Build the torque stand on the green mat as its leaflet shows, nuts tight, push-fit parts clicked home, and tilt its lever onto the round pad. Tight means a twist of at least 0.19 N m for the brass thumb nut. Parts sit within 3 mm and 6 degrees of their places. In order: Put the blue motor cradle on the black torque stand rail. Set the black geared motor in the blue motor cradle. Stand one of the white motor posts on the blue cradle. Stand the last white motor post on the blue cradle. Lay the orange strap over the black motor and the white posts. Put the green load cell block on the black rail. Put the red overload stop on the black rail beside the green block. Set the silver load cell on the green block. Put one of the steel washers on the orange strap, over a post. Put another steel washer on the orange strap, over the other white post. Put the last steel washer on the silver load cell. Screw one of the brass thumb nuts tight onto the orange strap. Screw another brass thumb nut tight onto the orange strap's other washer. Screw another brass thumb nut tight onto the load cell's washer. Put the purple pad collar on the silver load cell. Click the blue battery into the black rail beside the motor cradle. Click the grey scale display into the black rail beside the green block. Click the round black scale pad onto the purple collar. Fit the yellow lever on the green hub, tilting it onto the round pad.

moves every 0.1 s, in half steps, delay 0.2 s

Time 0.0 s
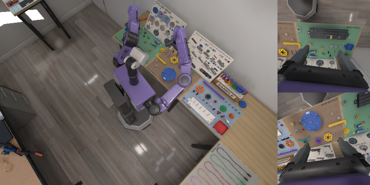C571 R561773435500600500444500583094e568739354 L479776494500600500444500583094e477702412

hold
L500502498
L499506488494500503500
L499516472485502509500e495498508
L497526449474504516500e491496513
L495534429463506524500e486494519
L489536410454508536500e486494523
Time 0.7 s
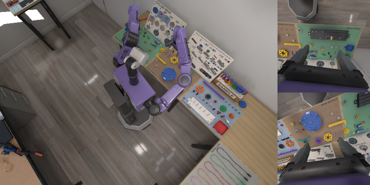C571 R561773435500600500444500583094e568739354 L479778491496600494445503583094e477701413

L478530395449512549500e483494528
L467518390447518563500e479494534
L456500395450526575500e474494538
L448478412461536587500e470494543
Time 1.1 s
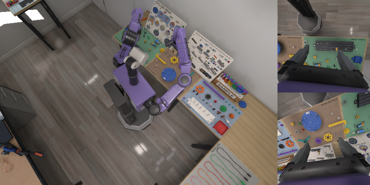C571 R561773435500600500444500583094e568739354 L476784475473591470448512584094e474700417

L451460443475548592500e465496549
L466450477493560590500e462498557
L493454505512570578500e459502570
L528476523527574553500e455510586
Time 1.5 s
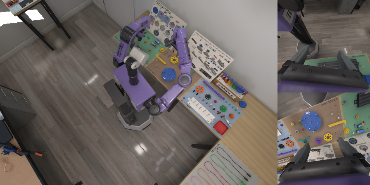C571 R561773435500600500444500583094e568739354 L469779464428562467463506593094e469700424

L564508524534570520500e449520607
L591538511534556485500e445536623
L605554492528536457500e440550633
L609558473522516436500e435564632
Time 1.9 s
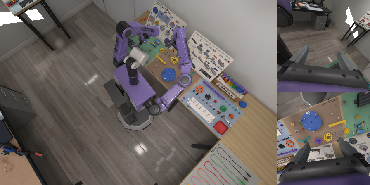C571 R561773434500600500444500583094e568739354 L474778466411546502497489599094e462702439

L608548463514500423500e431574626
L603530458508486418500e428582615
L596510461504476418500e428588601
L586492468500466420500e427590587
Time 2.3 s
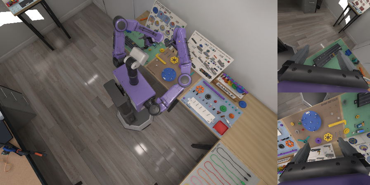C571 R561773435500600500444500583094e568739354 L491786463431570519502476597094e452712458

L576478480498460423500e428590573
L563466488495456429500e432586559
L551460497492456437500e439580548
L540460504491458447500e446570537
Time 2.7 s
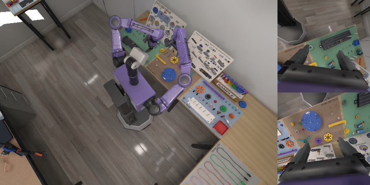C571 R561773435500600500444500583094e568739354 L506784458468594510472481594094e442726470

L529462509492462455500e453560527
L521468510493470465500e464548519
L513476509496478476500e473536511
L508484505497486486500
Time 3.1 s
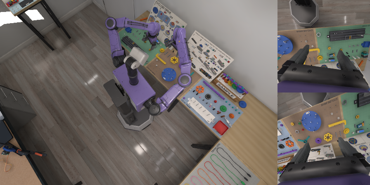C571 R561773435500600500444500583094e568739354 L511778459493600501449495586094e434736476

hold
hold
hold
hold
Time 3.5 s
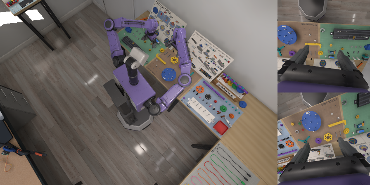C571 R561773435500600500444500583094e568739354 L512776460500600500444500583094e432738476

hold
R498498500502502500500
R498494502504504500500
R497488506508506501500
R495480510510508503500e501492492
R493472513516512504500e503488488
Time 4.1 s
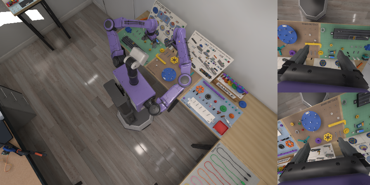C571 R561772435500600502445498584094e568740353 L512776460500600500444500583094e432738476

R490464515520516504500e506484484
R488458519523522506500e506484480
R486448523529526509500e508484477
R483440526533528511500e509482473 L500500500
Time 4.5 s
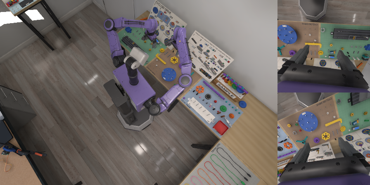C571 R560768437499600510451491587094e569737351 L512776460500600500444500583094e432738476

R485432531539532512500e511482471
R490426535543534510500e511480467
R500424542550538507500e510478463
R517424550556540500500e510476461
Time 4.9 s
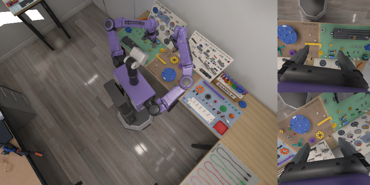C571 R557759441496596528466473590094e570734347 L512776460500600500444500583094e432738476

R534428558561540492500e510478461
R548430563566536484500e510478461
R554430564568530479500e508480461
R548426561573522477500e506480458
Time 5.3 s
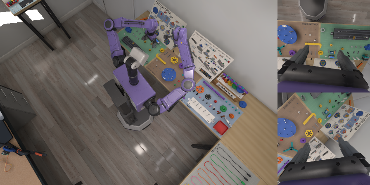C571 R560747449506584555485447583094e571731341 L512776460500600500444500583094e432738476

R535420556574512479500e506480456
R515416548574502483500e506480456
R494420536574490487500e507482454
R475430526567478489500e507486452
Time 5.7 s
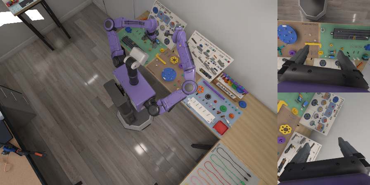C571 R568736459522556580486420559094e572727335 L512776460500600500444500583094e432738476

R460448514561464488500e509490453
R450468501552454487500e511494453
R443482482543446488500e513498451
R438488462537438490500e516502445
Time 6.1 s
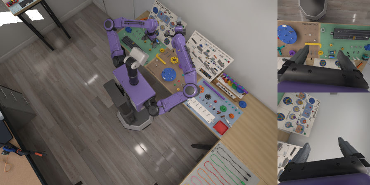C571 R564725463514521597476406524094e573725328 L512776460500600500444500583094e432738476

R432484437529432493500e514502437
R425484410519428496500
R421492386506424497500e508500422
R423508368492426495500e506500418
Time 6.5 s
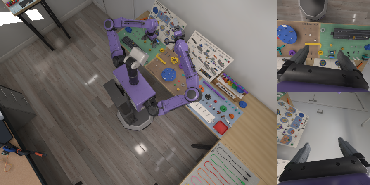C571 R555721458483501599468405495094e575725319 L512776460500600500444500583094e432738476

R432532355477428492500e504504418
R447560346461434484500e502506420
R466586342448442479500e498510423
R488608340437454472500e495512425
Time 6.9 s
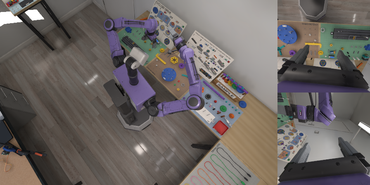C571 R543722437447504584470406486094e576726305 L512776460500600500444500583094e432738476

R510622340429466467500e495516429
R534628343423478462500e495516433
R554628345422488458500e494518437
R571622350424498456500e492518443
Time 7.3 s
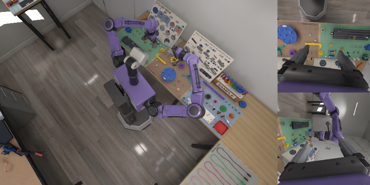C571 R541741409431542559456411512094e575728293 L512776460500600500444500583094e432738476

R587612356426508452500e491520447
R596600363431516451500e491520451
R603586372437520451500e490520455
R604572380442524452500e490518459
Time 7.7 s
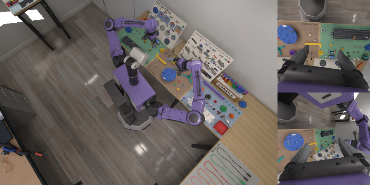C571 R551757389443572539440431540094e574732284 L512776460500600500444500583094e432738476

R603560390448526453500e492518463
R599546399454528453500e491516467
R592534409462528456500e493518471
R582524420468526461500e492516475
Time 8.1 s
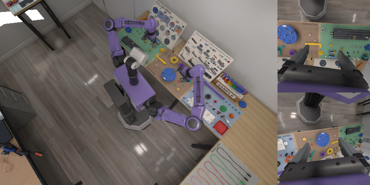C571 R568769368471594518434467567094e573735277 L512776460500600500444500583094e432738476

R573518431473522465500e494514479
R560512444479520470500e495510485
R549506457484516476500e497508488
R535504469488512483500e497504492
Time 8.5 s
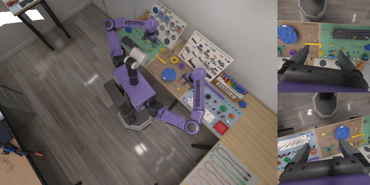C571 R580773356492600505440491579094e572738273 L512776460500600500444500583094e432738476

R522502480e498502496
R511502489495504493500
hold
hold
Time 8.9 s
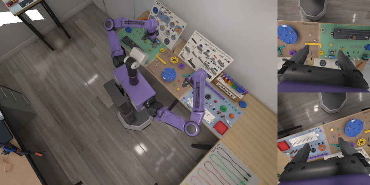C571 R585773352499600501443499582094e571738272 L512776460500600500444500583094e432738476

hold
L498502502
L490508515500506500500
L481520532500514500497
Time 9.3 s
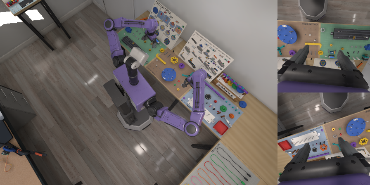C571 R585773352500600500444500583094e571738272 L512776460500600500444500583094e432738476

L466536559500528500500
L451550584500538500500
L442560599500546500500
L435566606500548500496
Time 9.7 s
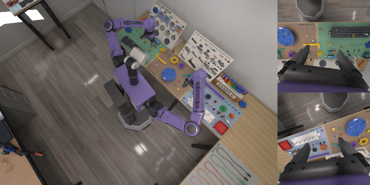C571 R585773352500600500444500583094e571738272 L507782469500600500457500590091e427745478

L435568610500550500500
L433568610500552500500
L433568612502552500500
L433568612502552500495
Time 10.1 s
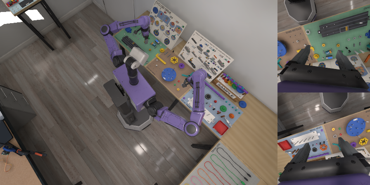C571 R585773352500600500444500583094e571738272 L498791484500600499480501598087e417759477

L433570612502550500500
L435568612502550500500
L435568612502550500500
L434568614502552500496
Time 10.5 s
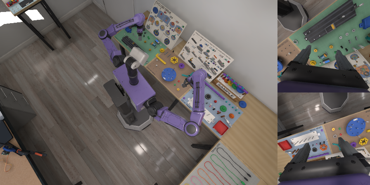C571 R585773352500600500444500583094e571738272 L488802502501600499507501600082e411769475

L433568612502552500500
L432568614502552500500
L432568614502552500500
L432568614502552500496
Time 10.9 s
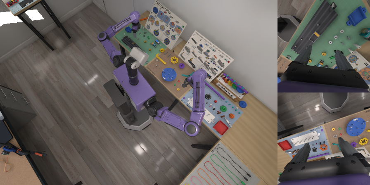C571 R585773352500600500444500583094e571738272 L478812519501600499535501594078e409773473

L432568614504552500500
L435566612504550500500
L435566612504550500500
L435562610504548498497
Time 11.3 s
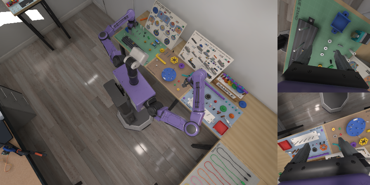C571 R585773352500600500444500583094e571738272 L467824537500600498560501580074e411771475

L444552595504542498500
L456538576504532498500
L475520550506520501500
L489508529
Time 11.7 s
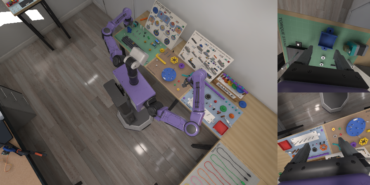C571 R585773352500600500444500583094e571738272 L457833552501600498578501563071e420763479

hold
L499498506502502500500
hold
hold
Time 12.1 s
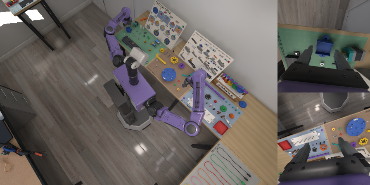C571 R585773352500600500444500583094e571738272 L456834555500600500580500560071e423762480

L500500500
L500502500
L500514500
L498526500
L498538500
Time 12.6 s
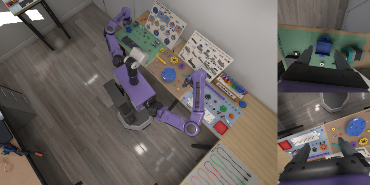C571 R585773352500600500444500583094e571738272 L457835555500600500580500560071e423762480

L500540500
L500534500
L500522500
hold
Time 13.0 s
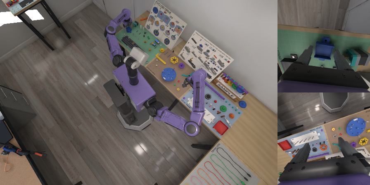C571 R585773352500600500444500583094e571738272 L456840555500600499580500560071e425763481

hold
L500502500
L500500500500500500476
hold
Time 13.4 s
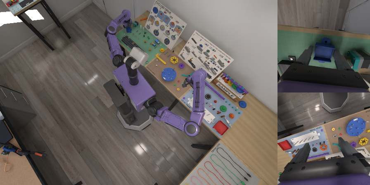C571 R585773352500600500444500583094e571738272 L456842555500600500580500560071e425763481

hold
L500500500
L500496500
L500480500
L500456498e479504492
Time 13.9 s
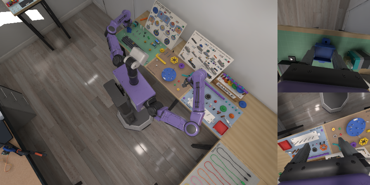C571 R585773352500600500444500583094e571738272 L456842555500600500580500560056e425763481

L501422488
L499396472
L500390444500498500500
L499398413500496500500
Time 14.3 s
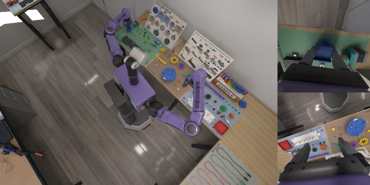C571 R585773352500600500444500583094e571738272 L457830553501600500580500560056e420764479

L499422387500492500500
L497444371500492502500
L496462363500490502500
L493474365500492502500
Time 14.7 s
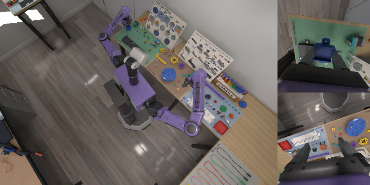C571 R585773352500600500444500583094e571738272 L457818535501600501578499563056e407778471

L493488385498492502500
L495500411498494502500
L497506445
hold
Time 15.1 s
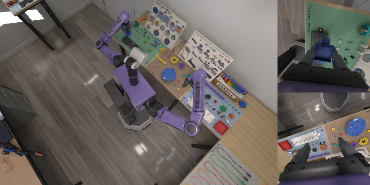C571 R585773352500600500444500583094e571738272 L456816518501600501575499566056e399787463

L499504488
hold
hold
L500500498
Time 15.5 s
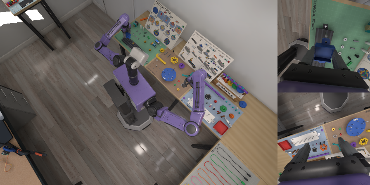C571 R585773352500600500444500583094e571738272 L456816516500600500575500567056e398788461

L500500500
L498500504
L495502506
L493502509
L493504509
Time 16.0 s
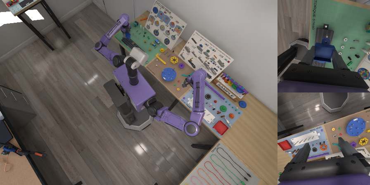C571 R585773352500600500444500583094e571738272 L456817516500600500575500567056e398788461

L493504511
L493504509
L495504508
L498506504
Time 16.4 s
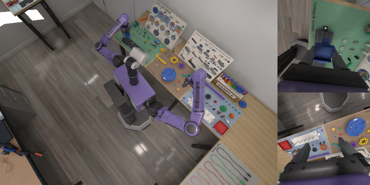C571 R585773352500600500444500583094e571738272 L454817518500600500575500567056e398789461

L498508502
L500508500
L500510500
L500512500
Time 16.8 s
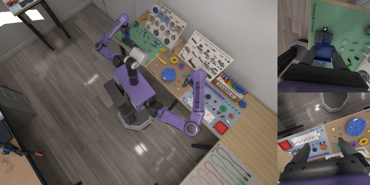C571 R585773352500600500444500583094e571738272 L454819518500600500575500567056e398789461

L500514500
L500514500
L500512500
L500510500
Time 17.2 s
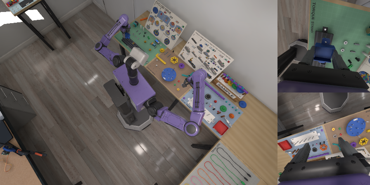C571 R585773352500600500444500583094e571738272 L454821518500600500575500567056e398790460

L500508500
L500508500
L500508498
L500508498
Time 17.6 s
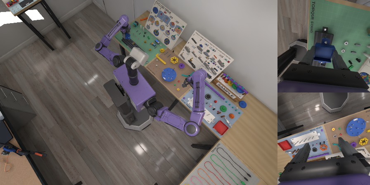C571 R585773352500600500444500583094e571738272 L454822518500600500575500567056e398791460

hold
L500502500
hold
hold
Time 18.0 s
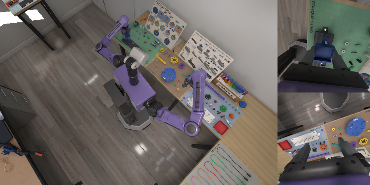C571 R585773352500600500444500583094e571738272 L454823518500600500575500567056e398791460

L500512500
L500526500
L500542500
L500550500
L500554500
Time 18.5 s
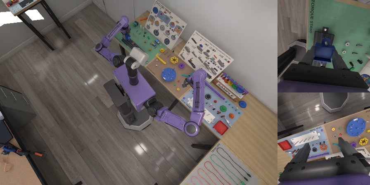C571 R585773352500600500444500583094e571738272 L454827518500600500575500567056e398793459

L500552498e505530486
L500542498
L500530500500500500510
L500518500500500500507
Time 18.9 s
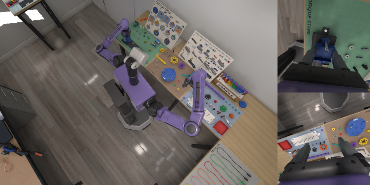C571 R585773352500600500444500583094e571738272 L454835518500600500575500567059e399797457

L500506500
L500484500
L500456500
L500418500
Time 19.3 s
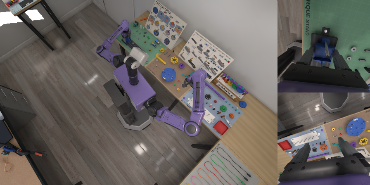C571 R585773352500600500444500583094e571738272 L454836518500600500575500567063e399797457

L502394500500498500500e498452524
L507402511500488500500e503450528
L512430521498476498500
L517464536496464498500
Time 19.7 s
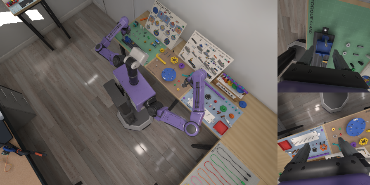C571 R585773352500600500444500583094e571738272 L454823519500600500573500568063e398791460

L518488544496456496500
L519502548496452496500
L519506548496450496497
L521508550498448496500
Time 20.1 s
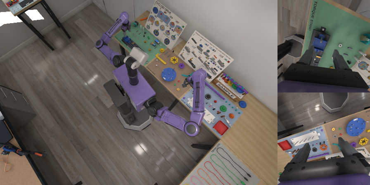C571 R585773352500600500444500583094e571738272 L457819526503600498554500584063e401785465

L523508551499448494500
L523510553501448494500
L521510552501448494500
L521510550501448494500
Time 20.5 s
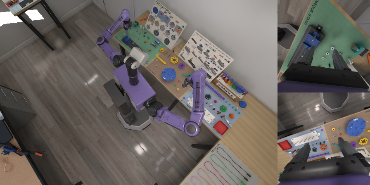C571 R585773352500600500444500583094e571738272 L461820534506600498529500596060e405779470

L521510550501448494500
L521510552501448494500
L521510552501448494500
L521510554503448494500
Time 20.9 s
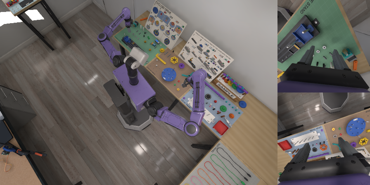C571 R585773352500600500444500583094e571738272 L464822542509600499501501600060e409773474

L521508552503448492497
L521510552503448492500
L521508552503448494500
L521510554503448494500
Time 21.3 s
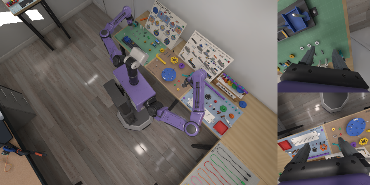C571 R585773352500600500444500583094e571738272 L467823550512599503473501596057e415766477

L521510554505448494500
L521510554505448494500
L521510554505448494500
L519508554505448494500
